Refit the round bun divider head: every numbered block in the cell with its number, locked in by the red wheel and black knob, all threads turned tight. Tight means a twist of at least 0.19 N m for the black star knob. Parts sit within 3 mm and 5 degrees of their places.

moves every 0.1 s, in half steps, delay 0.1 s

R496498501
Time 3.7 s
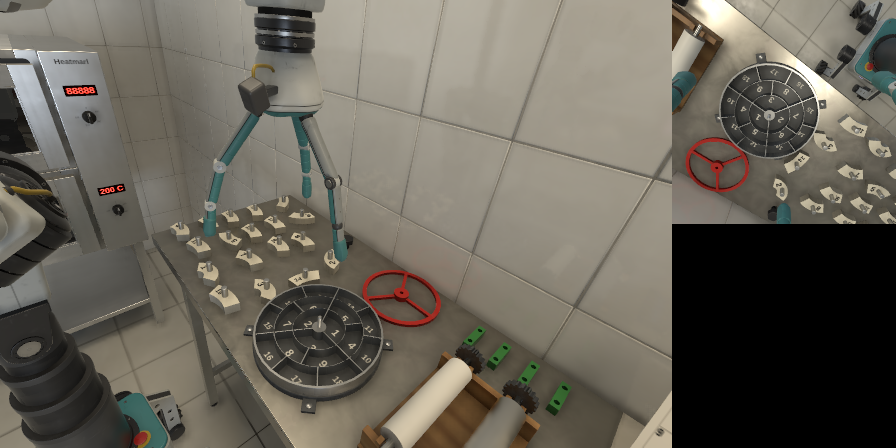C530 R484555345500600500426500567175t500404700i583548700m417548700e440499269

R496492501e498496497
R494476499e491476497
R496456498e484452498
R493440497e481434501
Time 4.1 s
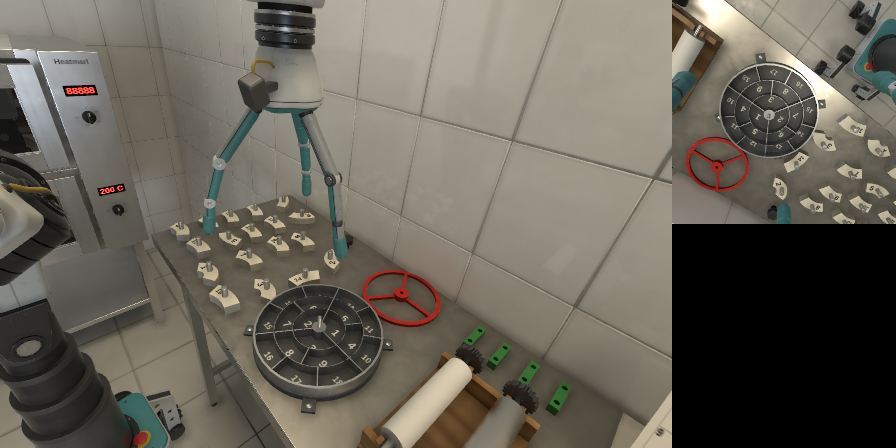C530 R484553344500600500426500567175t500404700i583548700m417548700e439497269

R494432499e482428502
R496438501e487432502
R498442501e491436501
R499448503e493438500
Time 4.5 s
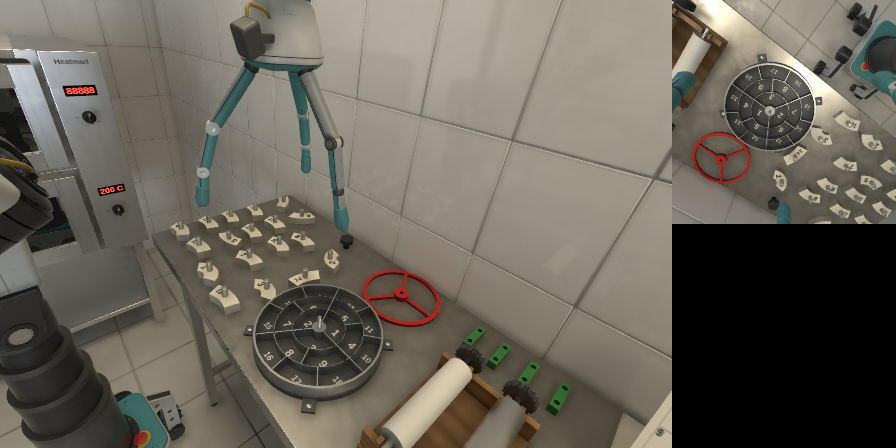C530 R484543344500600500426500567175t500404700i583548700m417548700e436485270

R499454503e494438499
R498468501e496448498
R498482501e499470498
hold
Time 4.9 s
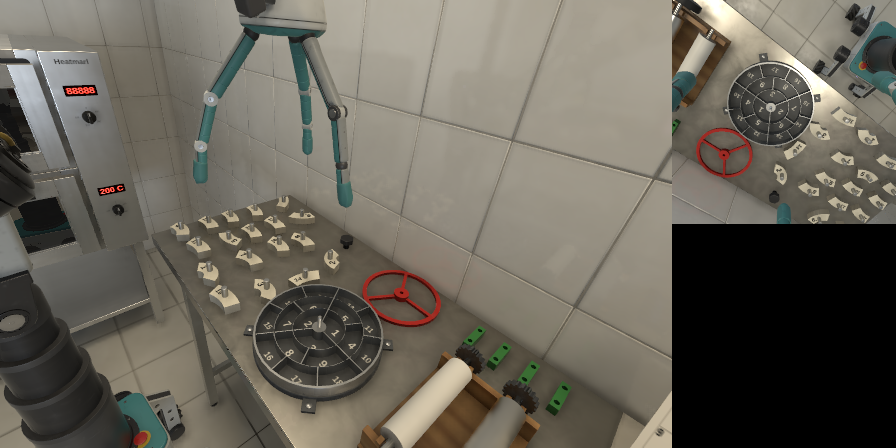C530 R484536344500600500426500567175t500404700i583548700m417548700e435475271

hold
hold
R496496501
hold
B500502501
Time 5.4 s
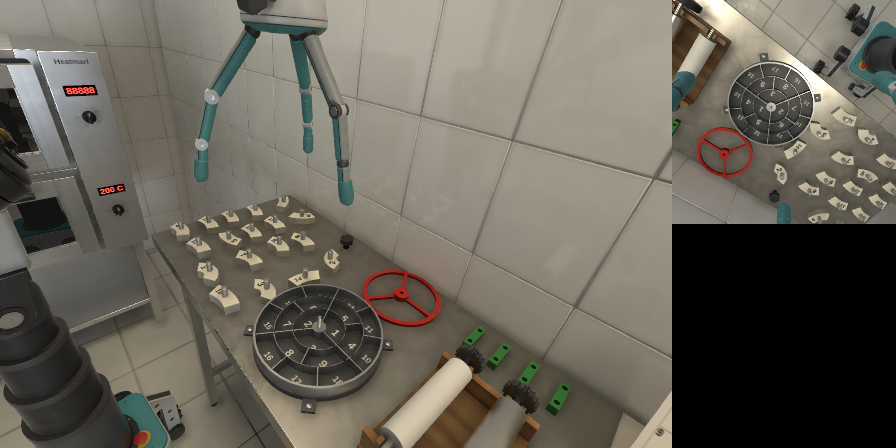C530 R484536345500600500426500567175t500404700i583548700m417548700e435473271

B500511504
B500526510
B499541516
B499549519
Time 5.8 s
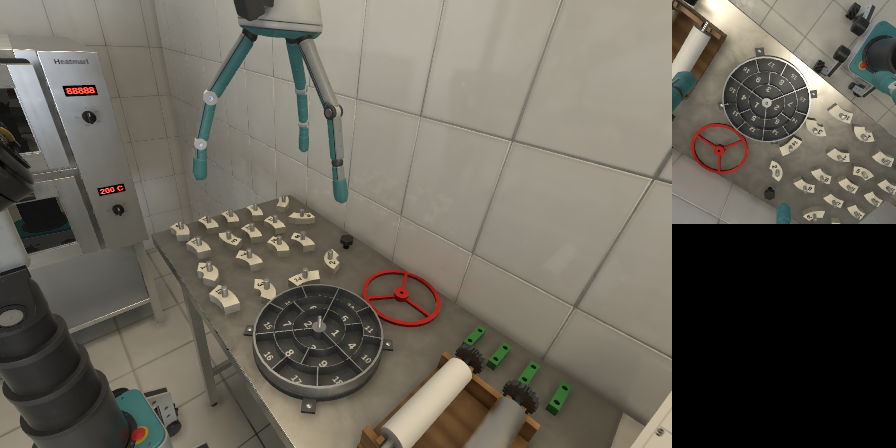C530 R482537350499600501424499566175t500404700i583548700m417548700e432472276

B499548518
B500537515
B500520509
hold
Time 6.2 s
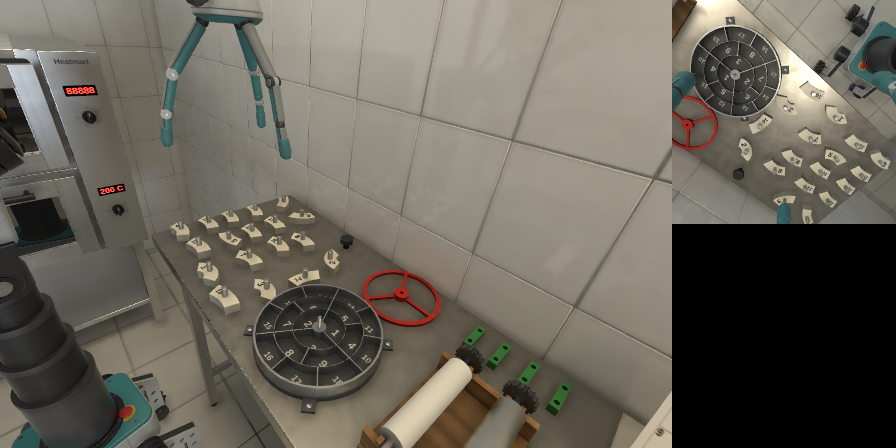C530 R462535373501600499421501562175t500404700i583548700m417548700e421471293

hold
hold
hold
hold
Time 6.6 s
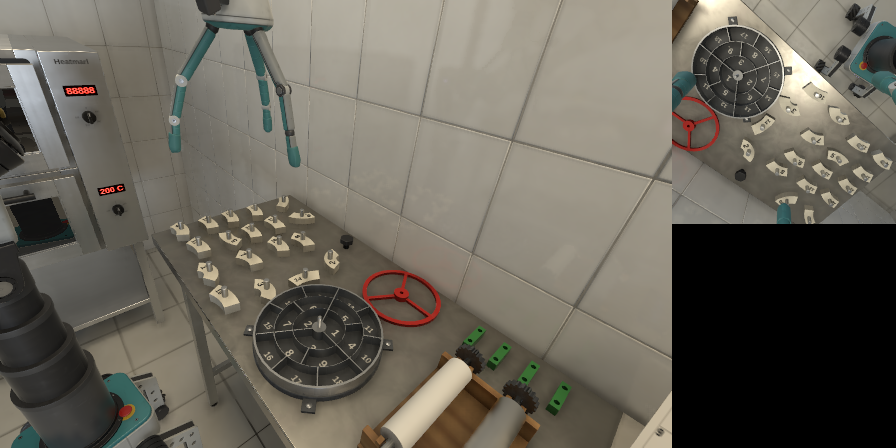C530 R468537369499600500421499562175t500404700i583548700m417548700e422474292

hold
hold
hold
hold
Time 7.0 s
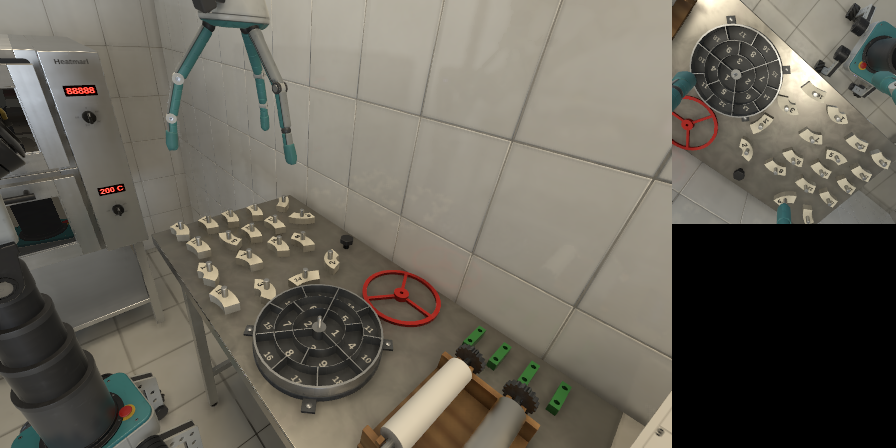C530 R465536371500600500421500562175t500404700i583548700m417548700e421472293

hold
hold
hold
hold
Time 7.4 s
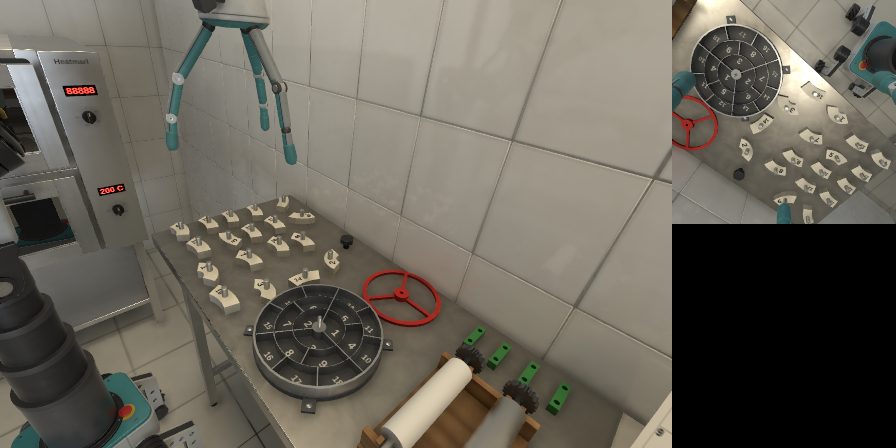C530 R466536370500600500421500562175t500404700i583548700m417548700e421473293

hold
R496500498
R496508493501500502500
R498522485502500503500
R499538478504498507500e522548467
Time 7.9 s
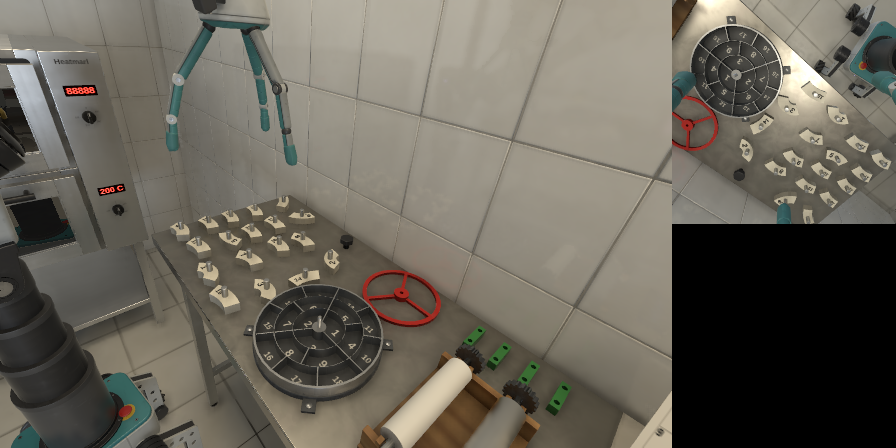C530 R466536370499600500421500562175t500404700i583548700m417548700e421473293

R499556473505496509500e531568457
R496572472506494510500e540586452
R493588476507492512500e544598452
R488602486506488515500e553612456
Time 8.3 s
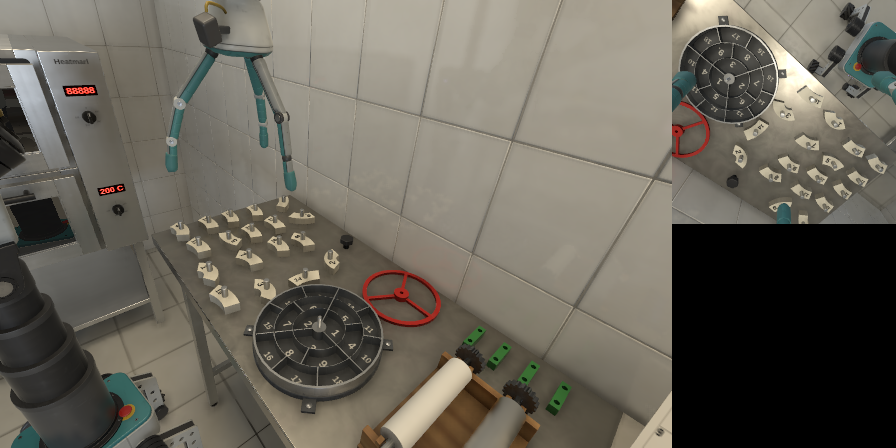C530 R466545366495600503420494560175t500404700i583548700m417548700e425482287

R478614498507482517500e562626463
R469622515507476517500e570636477
R461624533508470514500e574640493
R450624554506464510500e580642512
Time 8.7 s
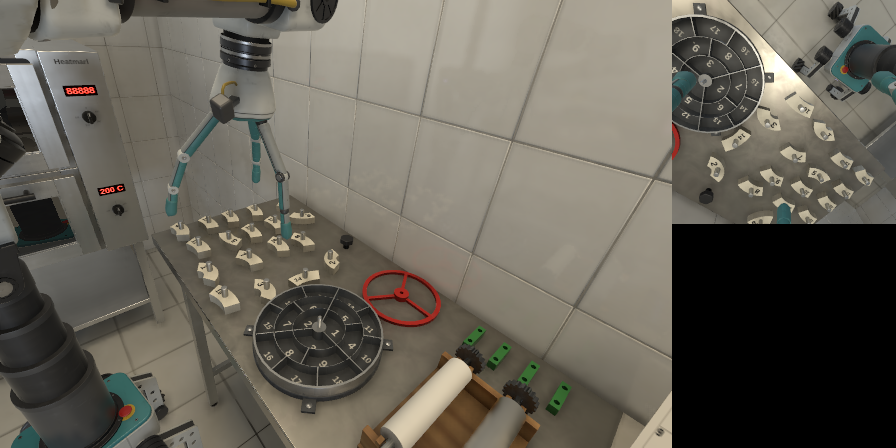C530 R463563365486599506417485553175t500404700i583548700m417548700e434501281

R441618570507458508500e582636532
R433608584506452503500e584628551
R428594591504448500500e584610572
R425580595504446495500e580592585
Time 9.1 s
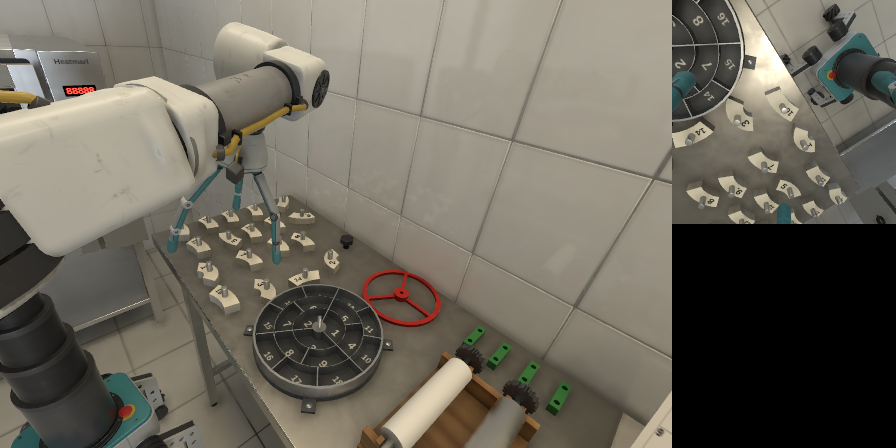C530 R454583374479598506408478533175t500404700i583548700m417548700e448524285

R422566594504444491500e576578595
R423554592505444488500
R427542582505446484500e559546604
R434532574504450482500e550518596
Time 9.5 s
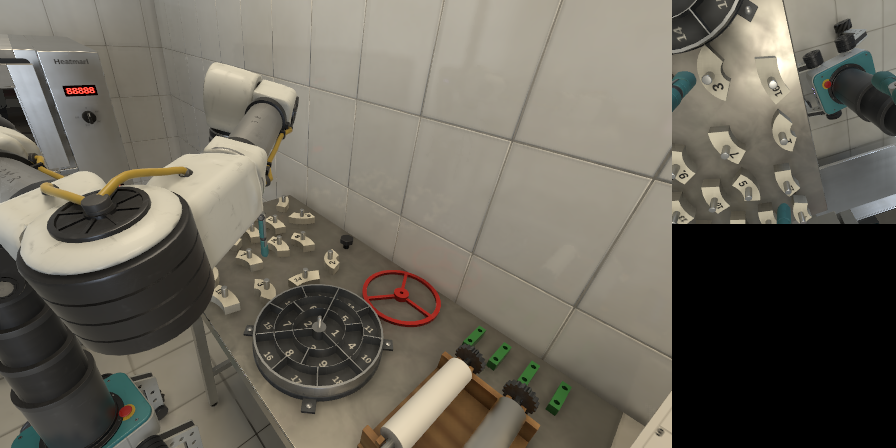C530 R443595389481598502402481502175t500404700i583548700m417548700e462539301

R442522565504452479500e540496592
R448516555503456480500e534490584
R457512542502464483500e524490571
R468508532501472486500e517490555
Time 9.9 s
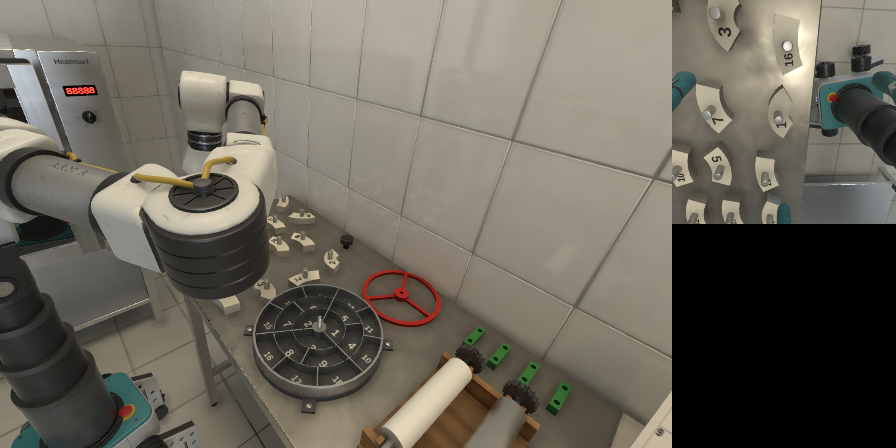C530 R434600400492600500404492475175t500404700i583548700m417548700e470542319

R476504523502478487500e510490538
R483502514
R491500508502492495500
hold
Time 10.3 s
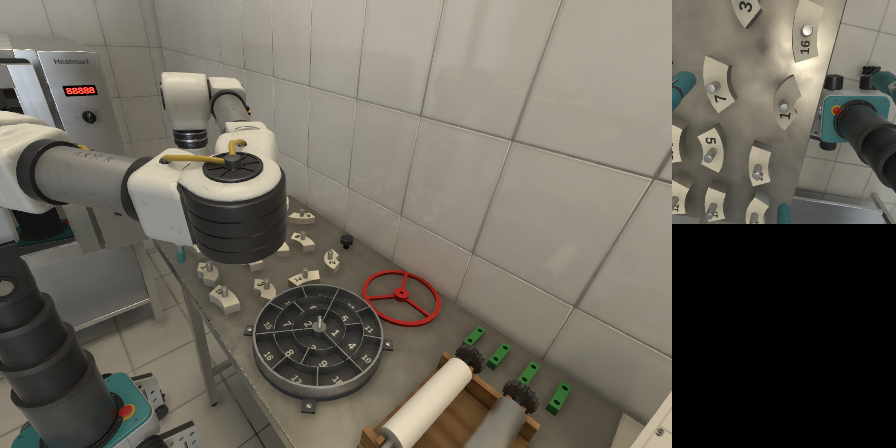C530 R431601405499600500408499462175t500404700i583548700m417548700e473540329

hold
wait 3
R496496500
R493494499
hold
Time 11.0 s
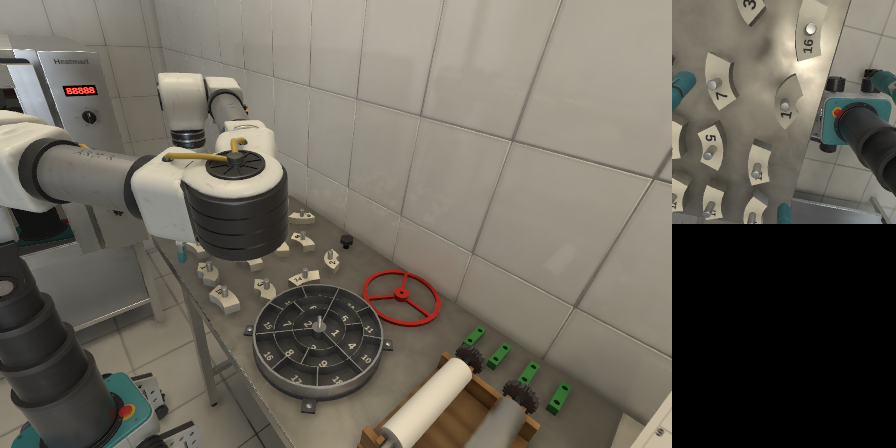C530 R430602405500600500408500460175t500404700i583548700m417548700e473540329

hold
hold
hold
R496512500t500504500i496498500m504498500
R495528498t500510500i491495500m509495500
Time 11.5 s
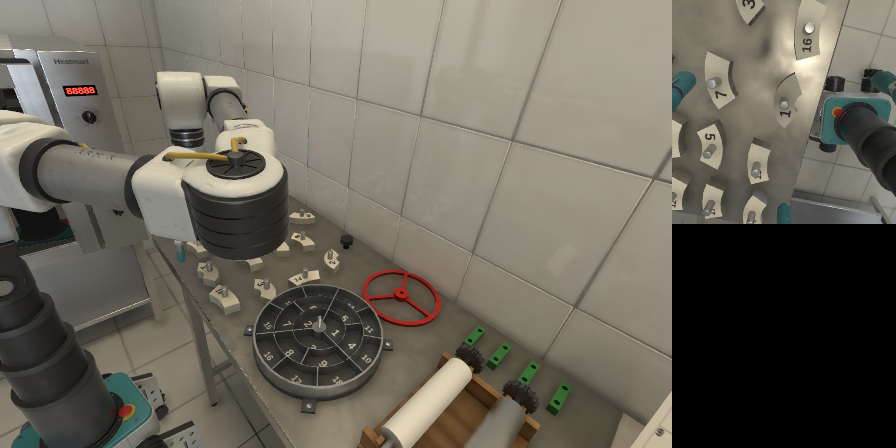C530 R430601405500600500408500460175t500404700i583548700m417548700e473540330

R495554498t500512500i490494500m510494500
R496572498t500511500i491495500m509494500
R497570499t500511500i491495500m509495500
R497556499t500511500i491495500m510495500
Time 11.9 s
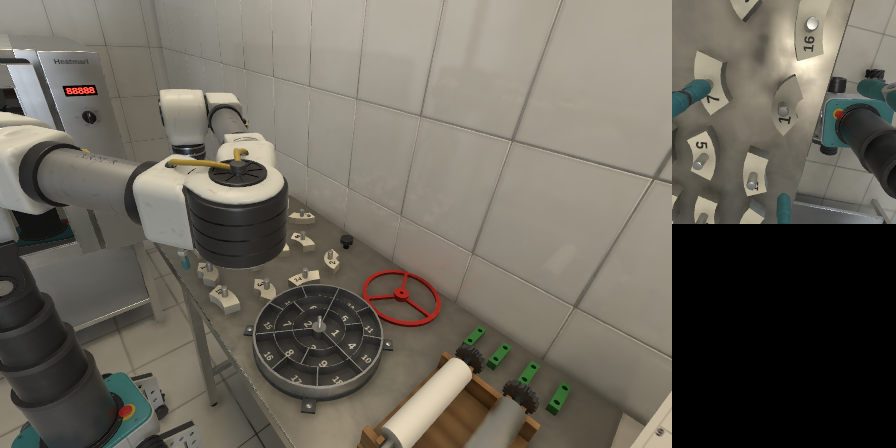C530 R429610405500600500408500460148t500420700i570540700m430540700e473543329

R497532499t500511500i491495500m510495500
Rt500511500i491494500m509494500
R496504500t500511500i490494500m509494500
Rt500511500i490494500m510494500
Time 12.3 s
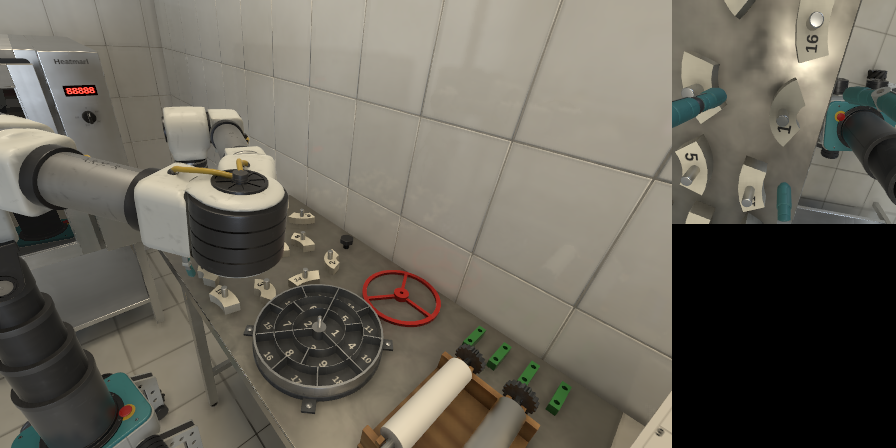C530 R430616405500600500408500460119t500435700i558533700m443533700e472545328

Rt500511500i490495500m510495500
Rt500511500i490495500m510495500
Rt500512500i490494500m510494500
Rt500512500i490494500m510494500
